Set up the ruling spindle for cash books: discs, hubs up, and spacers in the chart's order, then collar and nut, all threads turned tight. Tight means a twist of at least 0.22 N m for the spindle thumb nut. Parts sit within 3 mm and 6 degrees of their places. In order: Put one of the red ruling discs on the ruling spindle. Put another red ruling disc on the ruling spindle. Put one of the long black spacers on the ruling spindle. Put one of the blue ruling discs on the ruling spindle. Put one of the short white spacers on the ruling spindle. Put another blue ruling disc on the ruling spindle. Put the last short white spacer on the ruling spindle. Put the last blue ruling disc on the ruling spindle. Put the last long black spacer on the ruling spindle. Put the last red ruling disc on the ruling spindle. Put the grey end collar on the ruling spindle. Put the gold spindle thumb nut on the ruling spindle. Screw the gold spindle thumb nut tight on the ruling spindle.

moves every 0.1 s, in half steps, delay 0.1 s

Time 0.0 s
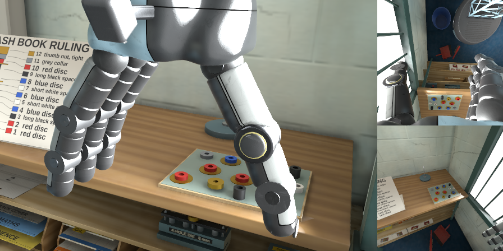C518 R502531321500600500408500538153t500408676i530590678m500590678r470590678e427375306

hold
Ri500503499r500503499
Ri500513494r500513494
Ri500520490r500520490
Ri500528483r500528483
Ri500522485r500522485
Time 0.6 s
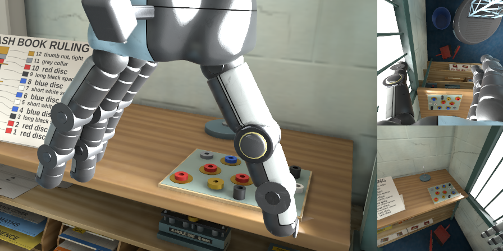C518 R502531321500600500408500538153t500408676i530606671m500590678r470606671e427375306

Ri500512491r500512491
Ri500506495r500506495
hold
hold
B500500502
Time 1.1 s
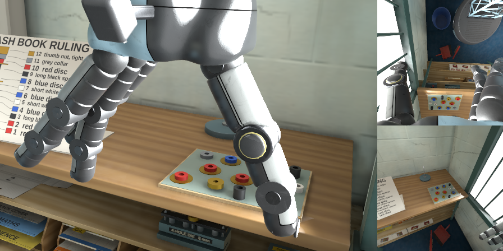C518 R502531321500600500408500538153t500407676i530623658m500590678r470623658e427375306

B500500508
B500500517
B500500526
R499500502 B500500534
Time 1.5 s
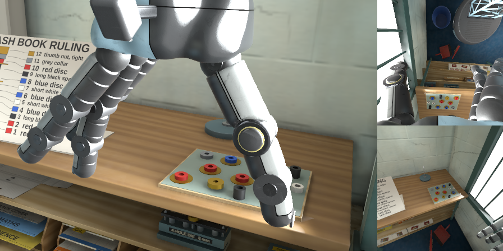C518 R501531325500600500407500536153t500407676i530623658m500590678r470623658e427375307

B500500542
R499500502 B500500550
B500500557
R500500503 B500500563
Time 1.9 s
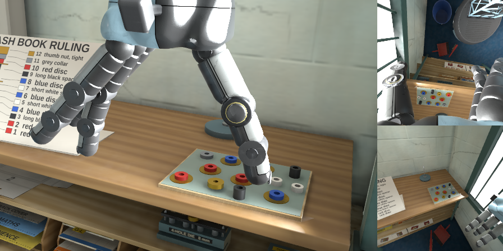C518 R499531342500600500403500524153t500407676i530623658m500590678r470623658e428375314

B500500569
B500500574
B500500578
B500500581
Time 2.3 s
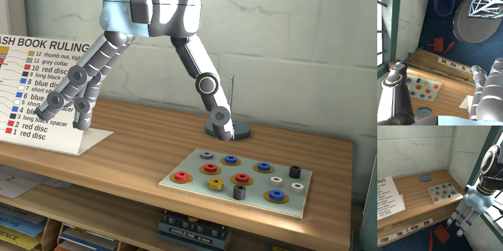C518 R492531367500600500400500505153t500407676i530623658m500590678r470623658e427375326

R498498501 B500500583
B500500584
B500500585
B500500584
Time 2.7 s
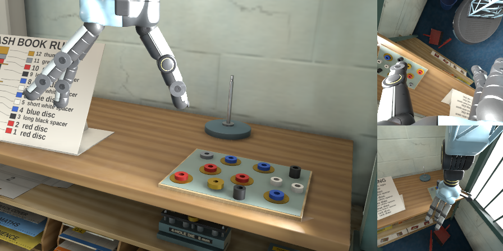C518 R474531398500600500402500478153t500407676i530623658m500590678r470623658e421375343

B500500583
B500500580
B500500577
B500500572
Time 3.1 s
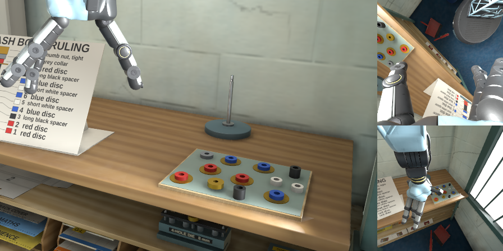C518 R455531417500600500409500459153t500407676i530623658m500590678r470623658e416375351

B500500567
R502500498 B500500561
B500500555
B500500548
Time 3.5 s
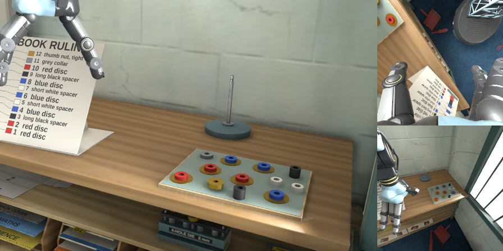C518 R435531432500600500418500443153t500407676i530623658m500590678r470623658e408375360

B500500540
B500500531
B500500523
R502500498 B500500515
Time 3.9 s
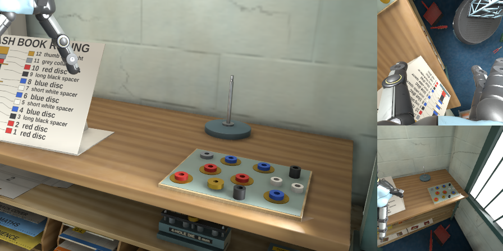C518 R422531439500600500424500434153t500407676i530623658m500590678r470623658e402375365

B501500506
B508500495
B519500484
B533499474
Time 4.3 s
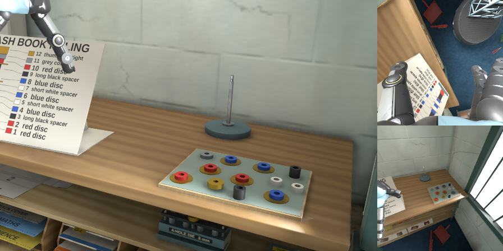C518 R421531439500600500425500434153t500407676i530623658m500590678r470623658e401375366

R498500504 B545499465
R502500500 B555498458
B562497452
B567497448
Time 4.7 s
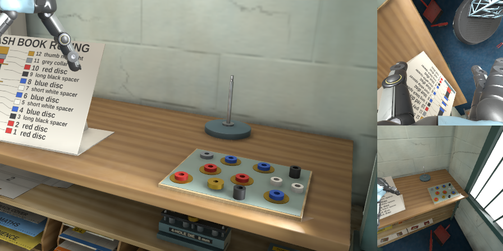C518 R422531450500600500417500444153t500407676i530623658m500590678r470623658e393375379

B569497449
B568497450
B563497452
B555498458
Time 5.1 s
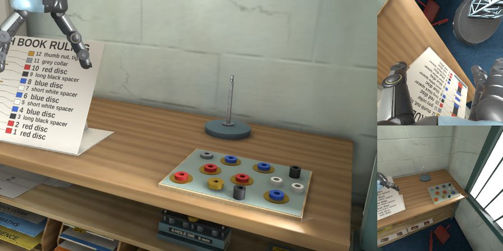C518 R424531461500600500411500455153t500407676i530623658m500590678r470623658e387375392

B546498466
B534499474
B521499484
R500500500 B508499494
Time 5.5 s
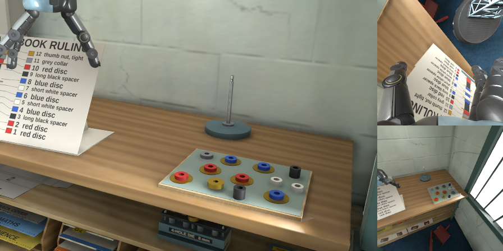C518 R426531469500600499407500463153t500407676i530623658m500590678r470623658e383375406

B503499494
B503499486
B507499476
R500500500 B509499467
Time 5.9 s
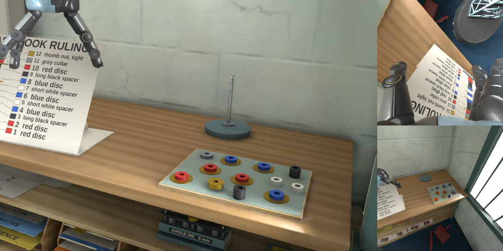C518 R429531467500600500406500467153t500407676i530623658m500590678r470623658e383375406

B512499460
B514499452
B516499445
R500500500 B517498439
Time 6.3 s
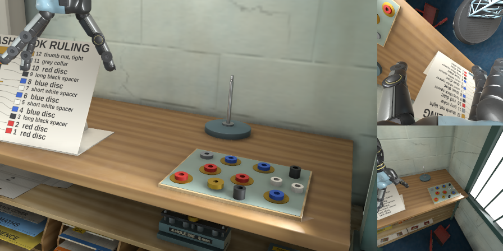C518 R439531459500600500402500479153t500407676i530623658m500590678r470623658e386375405

B519498433
R501500497 B521498429
B523498425
B524498421
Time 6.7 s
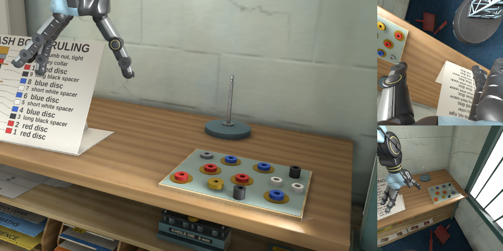C518 R452531444500600500400500499153t500407676i530623658m500590678r470623658e389375401

B524498419
B524498418
B524498417
B524498418
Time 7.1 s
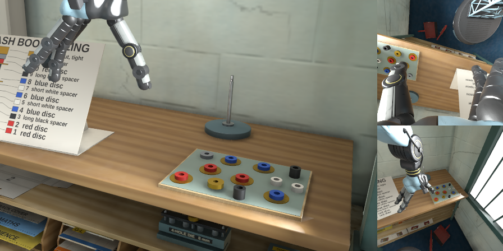C518 R463531424500600500403500522153t500407676i530623658m500590678r470623658e392375397

B523498419
B522498422
B521498426
B520498431
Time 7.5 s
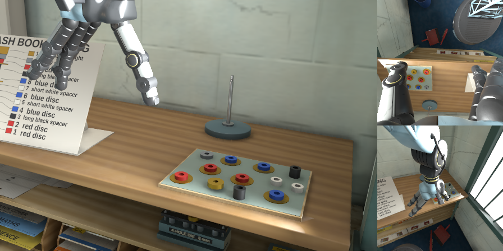C518 R469531403500600500410500543153t500407676i530623658m500590678r470623658e394375393

B519498436
B517498442
B515498449
B512498457
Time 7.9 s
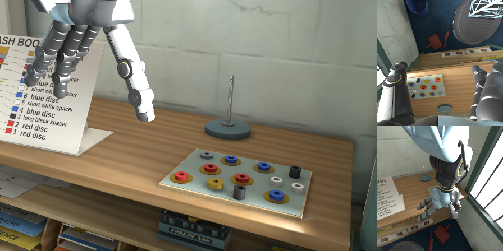C518 R471531387500600500418500558153t500407676i530623658m500590678r470623658e394375389

B510499465
R499500502 B507499473
B505499481
R501498502 B502499489
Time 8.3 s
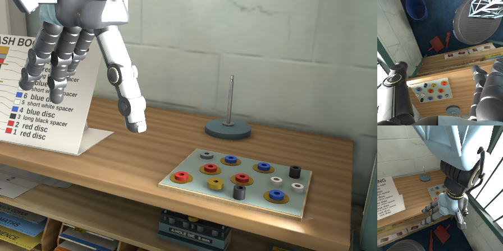C518 R470531380500600500423500564153t500407676i530623658m500590678r470623658e395375388

hold
hold
hold
hold
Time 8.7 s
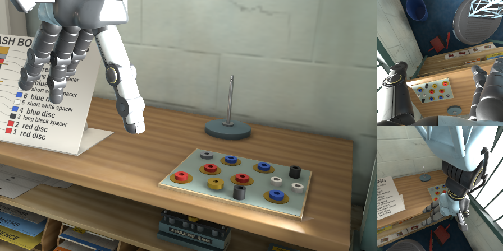C518 R470531379500600500423500564153t500407676i530623658m500590678r470623658e395375388

hold
hold
hold
R509506514t500501500m500499500 B500500500
R518512529t500504500m500496500
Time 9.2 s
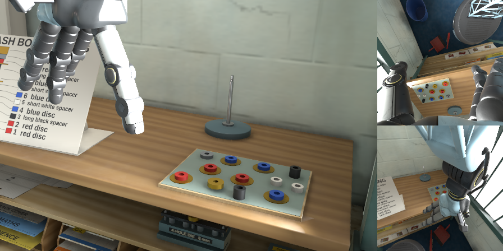C518 R470531379500600500424500564153t500407676i530623658m500590678r470623658e394375387

R526518540t500508500m500493500
R530522543t500510500m500491500
R530522543t500510500m500490500
R530522543502500500500t500509499m500489499
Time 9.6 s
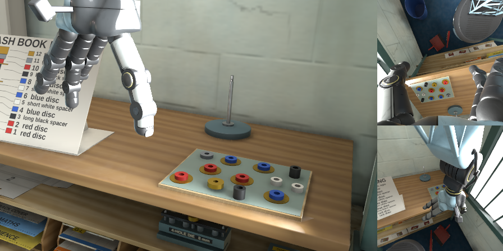C518 R475534386499600500424500564144t500415676i530623658m500582679r470623658e400377388

R530524543t500507499m500490499
R530524543t500506499m500490499
R530524543500500500500t500506500m500490500
R529524545t500507500m500489500
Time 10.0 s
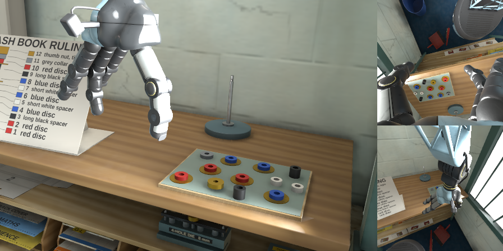C518 R481539394499600501424499565121t500425676i530623658m500569678r470623658e408380389

R529524545t500508500m500489500
R530524543t500509500m500489500
R530522543500500500500t500509500m500489500
R530522543t500509500m500488497
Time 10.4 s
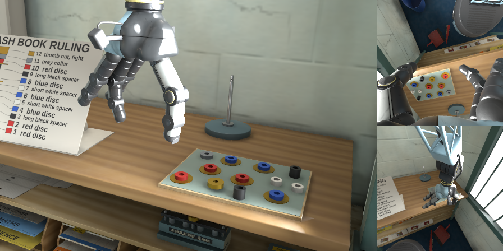C518 R487544403499600501424499565100t500433676i530623658m500556678r470623658e416384392

R530522543t500509500m500488492
R530524543502500500500t500509500m500488487
R527524545t500509500m500490486
R529522545t500509499m500491490
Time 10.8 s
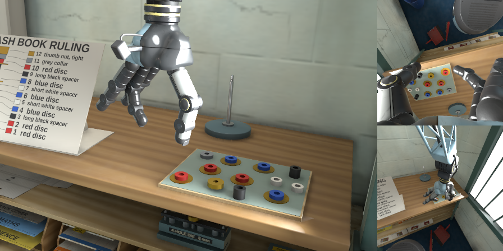C518 R493548412498600501424498565074t500442676i530623658m500540670r470623658e424389395

R529522545t500510495m500491495
R530524543t500511490m500497499
R530524543t500511486m500496500
R530524541t500510486
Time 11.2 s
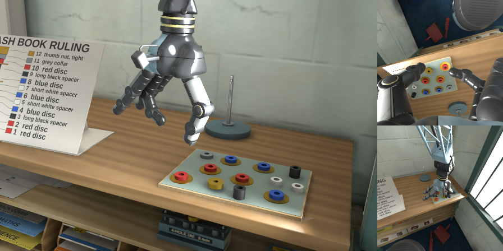C518 R499554422498600502424497565050t500457670i530623658m500530660r470623658e433395400

R530524543t500510491
R528526543t500508496
R528526543t500498504i500500499m500494498r500500499
R530526543502500500500t500494504i500501499m500500499r500501499
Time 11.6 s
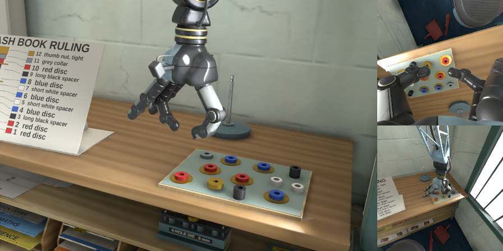C518 R504558429498600501424497565037t500468657i530623658m500527660r470623658e438399404

R530524543t500498500i500502498m500501500r500502498
R530524543t500502497
R527524545
R529522545
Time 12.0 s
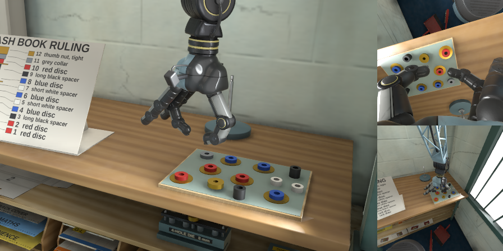C518 R510563438497600502424496565038t500465659i530622660m500527660r470622660e445405408

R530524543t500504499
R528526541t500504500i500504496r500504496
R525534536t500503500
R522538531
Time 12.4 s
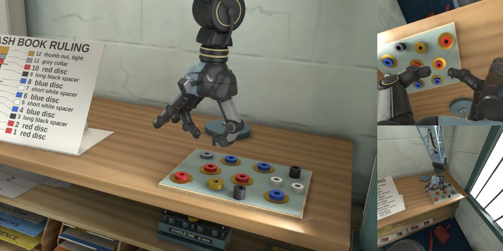C518 R516568447497600502424496565035t500469658i530622660m500527660r470622660e450411413

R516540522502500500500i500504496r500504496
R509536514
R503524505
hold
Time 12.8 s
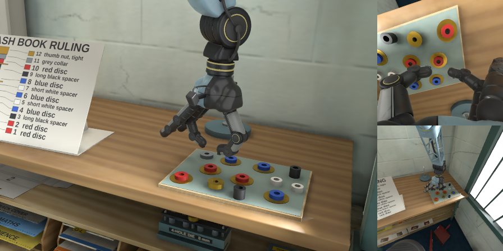C518 R520576452496600503424495565034t500470658i530622660m500527660r470622660e456418416

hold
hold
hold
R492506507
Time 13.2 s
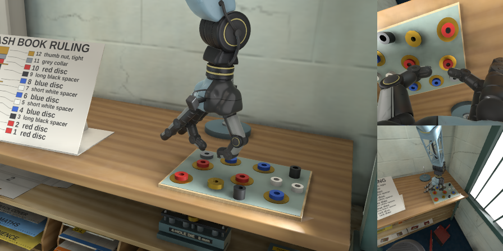C518 R520577452497600503424495565034t500470658i530622660m500527660r470622660e456419416

R485514513
R485526513
R492532507
R498532502
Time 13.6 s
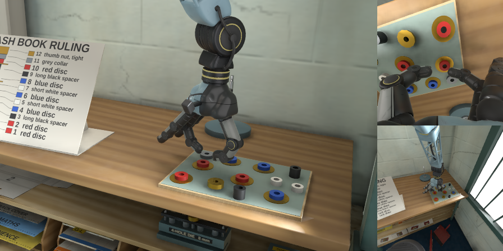C518 R518581454497600503424495565034t500470658i530622660m500527660r470622660e457420418

R500526500t500502500i500503497m500499500r500503497
R500516500t500505500m500495500
R500508498t500508500m500492500
Rt500509500m500495501
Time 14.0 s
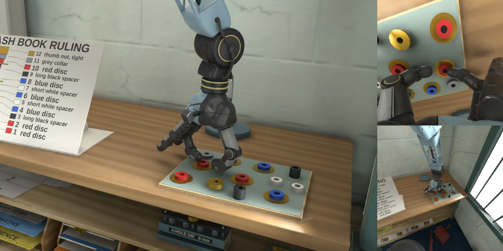C518 R518586454497600503424495565026t500474658i530621660m500523660r470621660e459424419

Rt500503500m500496501
Rt500502500m500502501
Rt500502500
Rt500498499m500500501
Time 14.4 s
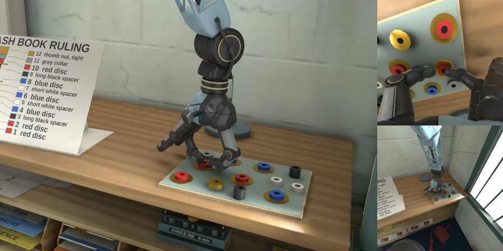C518 R518586454497600503424495565019t500478658i530621660m500520659r470621660e459424418

Rt500500498i500503498m500496499r500503498
Rt500502498i500499501m500493498r500499501
Rt500504498i500494505m500492497r500494505
Rt500504499i500492506m500494498r500492506
R500494502t500504499i500491507m500496499r500491507
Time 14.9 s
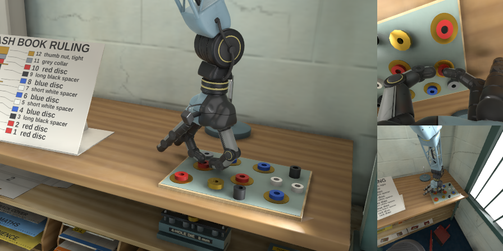C518 R518586454497600503424495565012t500480656i530620661m500514658r470620661e459424419

R500486502t500500502i500508493m500504503r500508493
R501468504i500510492r500510492
R502450511m500505503
R507436532500498500500i500504496r500504496
